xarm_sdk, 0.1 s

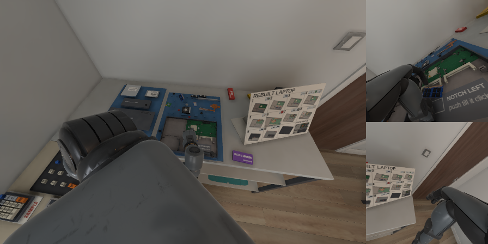R 581 -242 430, 0 0 -100, 100 0 0, 96, tips 17 -13 122, 29 106 123, 6 107 125, -18 107 121. L 348 263 30, 17 24 -96, -56 -77 -29, 20, tips 16 -20 108, 26 -71 109, 6 -44 75, -13 -40 67. Base. Head 48 55. Camera 99 53 661, 39 43 -82, 74 -68 0
right.set_servo_cartesian([581.4, -241.7, 429.6, -180.0, 0.0, 90.0])
right.set_gripper_position(850)
right.move_thumb(16.8, -12.7, 121.9)
right.move_index(29.1, 106.0, 123.5)
right.move_middle(5.6, 107.0, 124.6)
right.move_ring(-18.0, 106.8, 121.1)
left.set_servo_cartesian([347.7, 263.0, 30.0, -162.9, 0.4, -35.9])
left.set_gripper_position(181)
left.move_thumb(16.5, -20.1, 108.3)
left.move_index(26.1, -70.6, 109.3)
left.move_middle(5.6, -43.7, 74.7)
left.move_ring(-13.1, -40.2, 66.5)
base.move(0.0, 0.0, 0.0)
head.move(47.5, 54.7)

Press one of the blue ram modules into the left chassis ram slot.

right.set_servo_cartesian([581.6, -241.7, 429.6, -180.0, 0.0, 90.0])
left.set_servo_cartesian([347.1, 263.6, 40.0, -162.8, 0.4, -35.9])
left.set_gripper_position(178)
left.move_thumb(17.5, -21.1, 108.3)
left.move_index(25.8, -70.0, 109.3)
left.move_middle(5.6, -43.7, 74.8)
left.move_ring(-13.1, -40.2, 66.7)
head.move(47.4, 54.7)
